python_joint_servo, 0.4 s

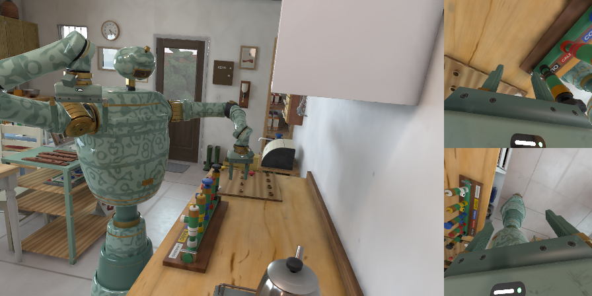R joints 150 75 -102 127 -115 154 -156, 252 -331 442, 0 0 -100, -50 -87 0, 110. L joints 101 60 -109 112 117 -93 36, 414 298 170, 0 0 -100, -69 -73 0, 60. Torso joints 445. Base. Camera 999 -735 619, -53 80 -26, 82 57 8
right.servo_j([2.623, 1.315, -1.779, 2.210, -2.011, 2.683, -2.730])
right.gripper.move(0.110)
left.servo_j([1.769, 1.055, -1.906, 1.962, 2.042, -1.616, 0.623])
left.gripper.move(0.060)
torso.move(0.445)
base.move(0.000, 0.000, 0.000)

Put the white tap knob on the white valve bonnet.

right.servo_j([2.624, 1.315, -1.780, 2.211, -2.013, 2.684, -2.731])
left.servo_j([1.667, 1.319, -1.935, 2.115, 1.862, -1.539, 0.503])
